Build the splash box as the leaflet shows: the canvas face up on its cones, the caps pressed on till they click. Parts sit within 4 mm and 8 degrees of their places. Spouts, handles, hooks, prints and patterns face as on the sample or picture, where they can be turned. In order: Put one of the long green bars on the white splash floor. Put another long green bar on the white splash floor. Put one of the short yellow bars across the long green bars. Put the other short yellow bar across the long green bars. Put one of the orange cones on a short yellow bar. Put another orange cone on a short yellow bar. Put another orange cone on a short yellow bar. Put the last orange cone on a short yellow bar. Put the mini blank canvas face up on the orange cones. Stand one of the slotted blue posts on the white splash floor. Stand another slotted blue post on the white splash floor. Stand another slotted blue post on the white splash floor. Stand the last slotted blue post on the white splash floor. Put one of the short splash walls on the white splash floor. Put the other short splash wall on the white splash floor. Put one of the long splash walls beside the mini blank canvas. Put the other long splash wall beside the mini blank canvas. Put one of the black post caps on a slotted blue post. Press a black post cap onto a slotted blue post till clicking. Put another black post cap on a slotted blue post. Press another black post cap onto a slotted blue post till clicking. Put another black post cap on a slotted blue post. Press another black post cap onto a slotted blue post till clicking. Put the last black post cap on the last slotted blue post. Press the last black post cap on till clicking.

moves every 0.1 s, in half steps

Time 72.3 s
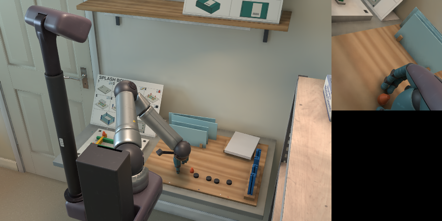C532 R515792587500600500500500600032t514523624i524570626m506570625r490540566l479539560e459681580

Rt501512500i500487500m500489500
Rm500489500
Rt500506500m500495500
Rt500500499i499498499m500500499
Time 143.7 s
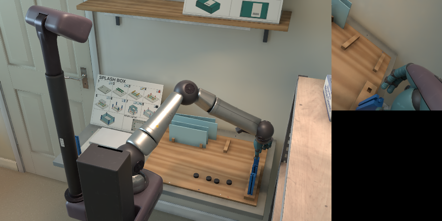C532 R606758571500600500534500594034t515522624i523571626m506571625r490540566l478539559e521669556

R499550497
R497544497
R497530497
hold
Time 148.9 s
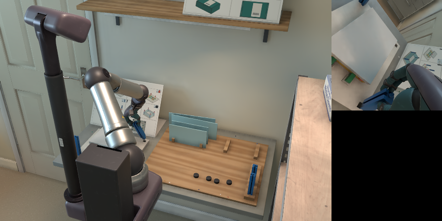C532 R461762640532593515411525538017t516532623i523564625m507564624r490542556l478542551e435656562

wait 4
R503498497
R506498496
hold
hold
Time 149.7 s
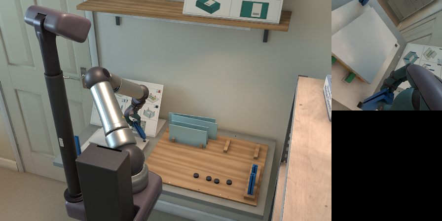C532 R462762640532593515411524538017t516532623i523564625m507564624r490542556l478542551e435656562

hold
R501506496498498499500
R502512494497496501500
R503516497
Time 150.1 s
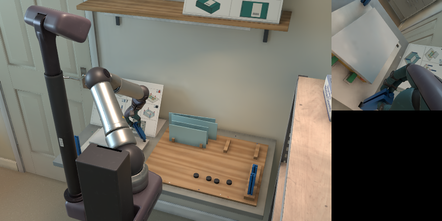C532 R462764640532594515410525537017t516532623i523564625m507564624r490542556l478542551e435657562

R503514497
R499508496
R494504494
R490502492
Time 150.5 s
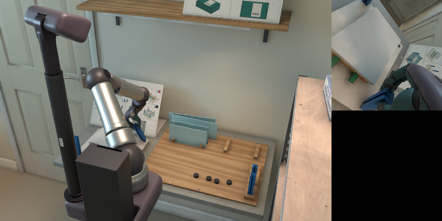C532 R461765639531594515410524536017t516532623i523564625m507564624r490542556l478542551e436658563

R490500492
R496498494499500502500
R503498499498500506500
R514496503495500513500
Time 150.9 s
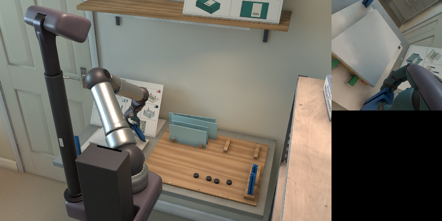C532 R460765639531594514410524536017t516532623i523564625m507564624r490542556l478542551e435657563

R523494508491500520500
R532494512488500528500
R539496514486500533500
R543498516485500535500
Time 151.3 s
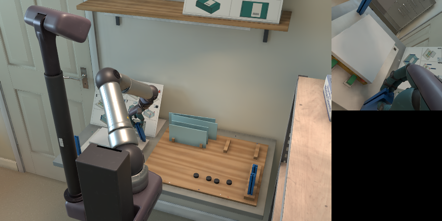C532 R464764641518598509407514535017t516532623i523564625m507564624r490542556l478542551e444660568

R543502516486500533500
R538504514488500528500
R531506509491500520500
R519504505495500513500
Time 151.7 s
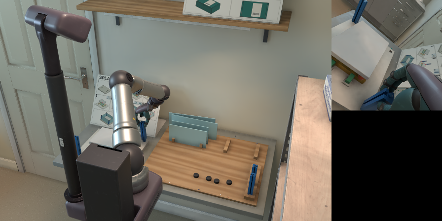C532 R470765643500600501406500535017t516532623i523564625m507564624r490542556l478542551e456666574

hold
hold
hold
R503508497499500502500t503528488i498485494m499486494r499501500
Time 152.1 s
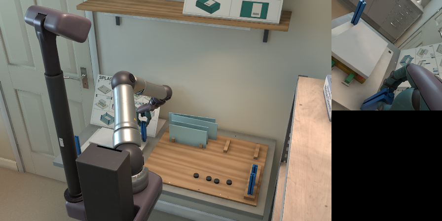C532 R471765644498600500406498535017t516532623i523564625m507564624r490542556l478542551e458667575

R505514498t504536482i498480492m499482492
R504520495499500502500t504537481m499481491
R501524496t504538481i497479492m498480491
R502526494r500500499
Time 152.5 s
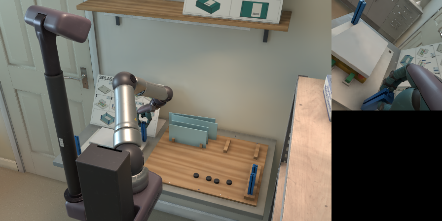C532 R471766644497600500406497535016t516533623i524563625m507564624r489543556l478542551e459668575

R501532496
R501528496t505538480i498478491
R502528494
R502524494
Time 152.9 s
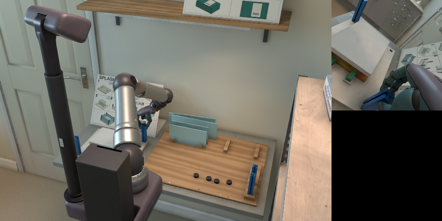C532 R471769644497600501406497535016t516533623i524564625m504563624r490543556l478542551e459670576

R502524494
hold
hold
R501512496t503530487i497484495m501485494
R503500497t501511497i499494499m501495498
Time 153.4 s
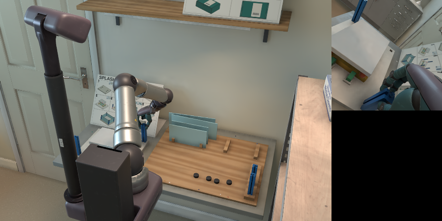C532 R471769644497600501406497535016t516533623i524564625m505564625r490543556l478542551e459670576

R503498499t500499500i500501500m500501500
R503496499t500497500i501503500m499503500
R501482496t500496500i500504500m499504500
R502464494500502500500
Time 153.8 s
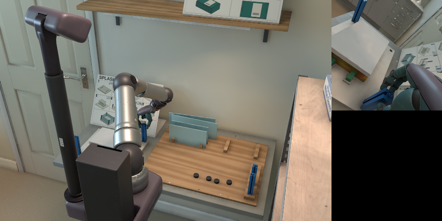C532 R471767644497600500406497535024t516529623i524568625m504567625r490543556l478542551e459670576

R502450494500510500500t500496500r500500501
R502446494500522500500t499496500m501501500r500498503l501499504
R505454493500532500500t499497501r500498506l500499503
R506460494500538500500m502501501r500499504l501497504
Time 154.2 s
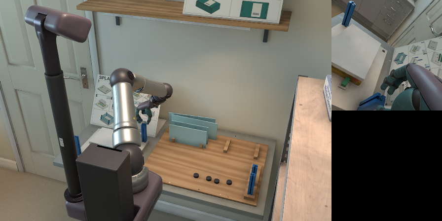C532 R471760643497600500410497544028t515525624i524569625m505569625r490541559l478541554e457663573

R512466491500542500500t500499501i500501500l500499504
R512470490500540500500r500500502l501499504
R510480489500528500500e502464477
Rr500500502e528466482
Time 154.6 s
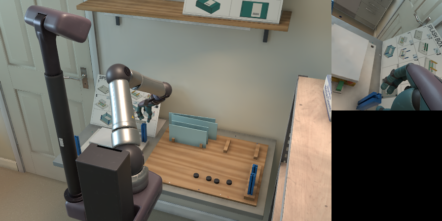C532 R473755642497600500422497563030t515524624i524570625m506570626r490541563l479539558e455656568

Rr500500502l500500501e548468485
Rr500500502e556472486
R501496498r500500502e559474485
R501494498501500498500t500498500i500502500m500502500e557476484
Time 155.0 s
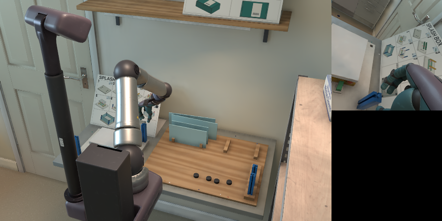C532 R473755642497600500423498564031t515524624i524570625m506570626r490541565l478539559e463651566

R507488492501510498500r500499501e539474480
R516484486500524500500
R523480478500534500500
R529482472500540500500
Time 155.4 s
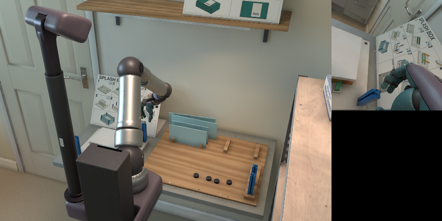C532 R476753640498600501433498574034t515522624i524572625m506571626r490540566l478539559e468646562

R538486467500546500500
R546490461500552500500
R552494457500556500500
R556496452501560498500
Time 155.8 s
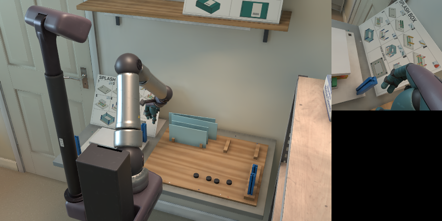C532 R483751634498600501458498591034t515522624i524572625m506571626r490540566l478539559e467640556

R560498447501562498500
R565498445498562499500
R567500444498562499500
R569500444498562499500
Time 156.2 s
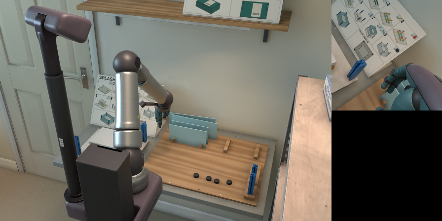C532 R494751625499600501493499600034t515522624i524572625m506571626r490540566l478539559e466635550

R570500440500562500500
R573498439500562500500
R574498435500562500500
R577500434498562499500
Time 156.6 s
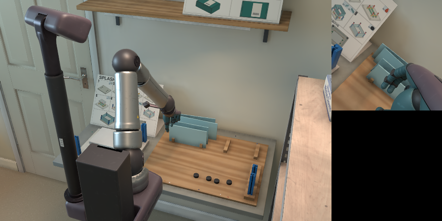C532 R506751616499600502529499596034t515522624i524572625m506571626r490540566l478539559e466631545

R580500433498564499500
R582500432498564499500
R585500429498562499500
R589500426498562499500
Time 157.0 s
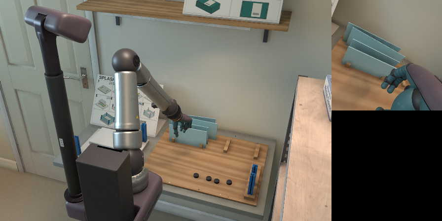C532 R520751604500600501562500579034t515522624i524572625m506571626r490540566l478539559e466630543

R594498423498562499500
R595500420500564500500
R598500416500562500500
R603500414500562500500
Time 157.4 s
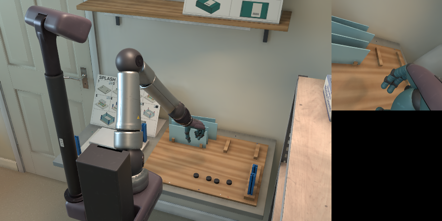C532 R536751591500600501586500551034t515522624i524572625m506571626r490540566l478539559e469630543

R609498410498562499500
R615498406498562499500
R621498401498562499500
R625500396500560500500e575508493
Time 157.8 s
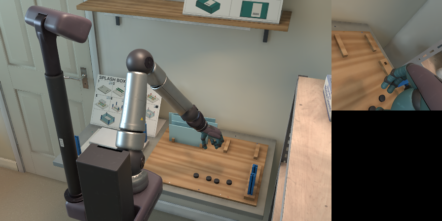C532 R555751576500600500598500517034t515522624i524572625m506571626r490540566l478539559e479630542

R627500395500558500500e582510491
R625500394500554500500e585514488
R625500394500550500500e586518485
R625498396500546500500e586522480
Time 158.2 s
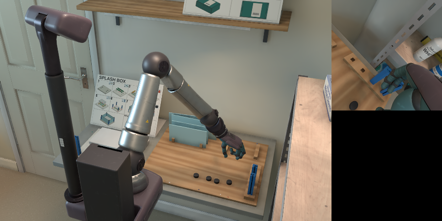C532 R577751558500600500599501486034t515522624i524572625m506571626r490540566l478539559e493632540

R616502402500538500500e582524479
R604504412498532499500e575526480
R578512432498522499500
R553516453500514500500
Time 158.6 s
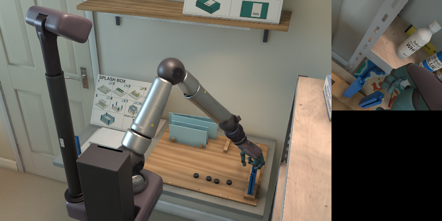C532 R593753545499600500595501469034t515522624i524572625m506571626r490540566l478539559e506636536

R529514472
R514508486
hold
hold
hold
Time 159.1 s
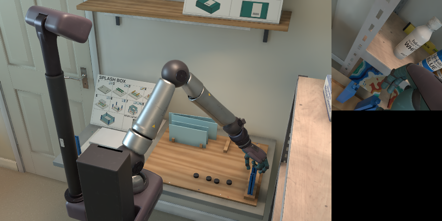C532 R596754542499600500595501467034t515522624i524572625m506571626r490540566l478539559e510638536

hold
hold
R496500499
R496500501
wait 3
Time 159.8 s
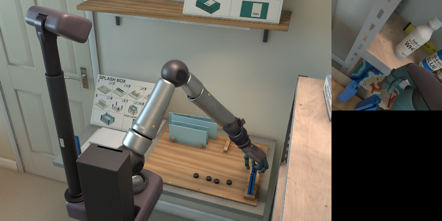C532 R596754543499600500595501467034t515522624i524572625m506571626r490540566l478539559e510638536

R497512497
R497526497499502497500
R496542499
R496550499499504497500
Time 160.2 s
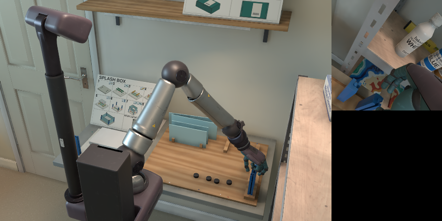C532 R596758543500600500594500467034t515522624i524572625m506571626r490540566l478539559e510641540

R498550499
R499544497
R499528497
hold
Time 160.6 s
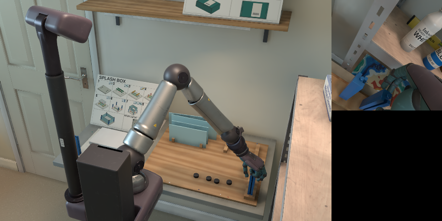C532 R596766543500600499594499466034t515522624i524572625m506571626r490540566l478539559e512646546

hold
Rt500507500i500494500m500493500
Rt500503499i500497500m500498499
R498500499t501512498i499494499m500494498r500501499l501500499
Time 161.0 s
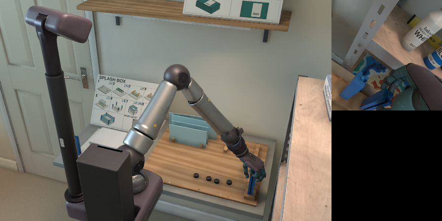C532 R596766543501600500594499465026t515526624i524568625m506567626r490540566l478539559e512647546

Rt500504500i500495500m500494500r500501500l501500500
Rt500502501m500496501
Rt500499500i499500500m500501500r500500501
Rt501512496i499497498m500497497r500500499l500500499
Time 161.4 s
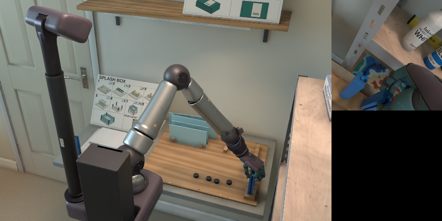C532 R596766543501600499594499465020t515529625i524564626m506564626r490541566l479539559e512647546

Rt502523492i499492497m500492496r500500497l500500497
Rt502525490i499488496m500489495l501500497
Rt502522491r500500497
Rt502523491i498487496m499487495r500500497l501501498
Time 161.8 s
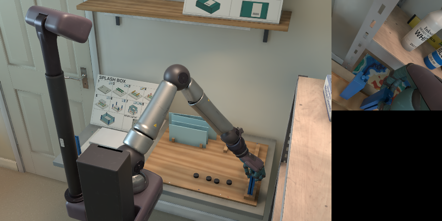C532 R596766543501600499594499465017t516533623i524565625m507565624r490540562l479539556e512647546

Rl500500498
Rr500500497l500500498
Rl500500498
Rr500501497l500501498
R499490497
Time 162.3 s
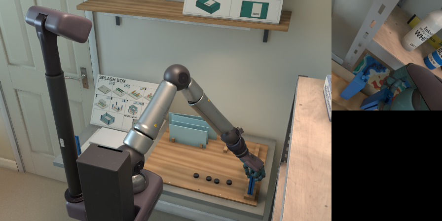C532 R596766543501600499594499465016t516533623i523564625m506564624r490540559l479540553e512647546

R499472497
R494458500r500501498l500501499
R485452507
R463456521500496500500
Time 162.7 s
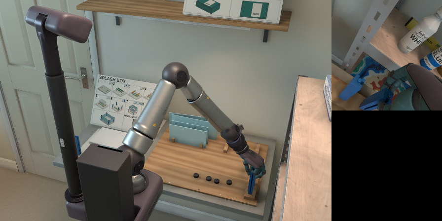C532 R595761543501600499594499465016t516533623i523564625m506564624r490542557l478541552e510643543

R437464539501492498500r499501499l500501499
R410472555501486498500e420466516
R386476569501482496500e400468523
R370478578504478495500
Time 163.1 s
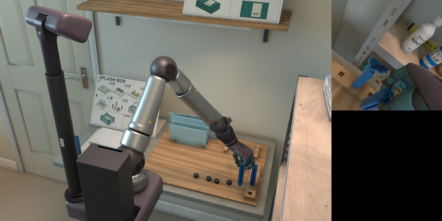C532 R585756550502600500596498470016t516533623i523564625m506564624r490543556l478542551e497637545

R362480582504474495500
R359484583504472495500
R359484583504470495500
R359486583504468495500
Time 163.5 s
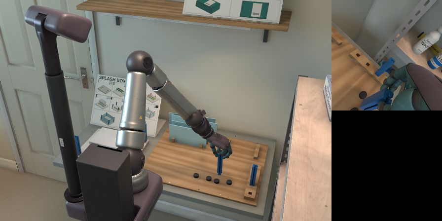C532 R562753564505600502599496485016t516533623i523564625m506564624r490543556l478542551e475634549

R359484583506466496500e375492487
R359484583506466494500e380494478
R360484581506466494500
R359486583506464494500
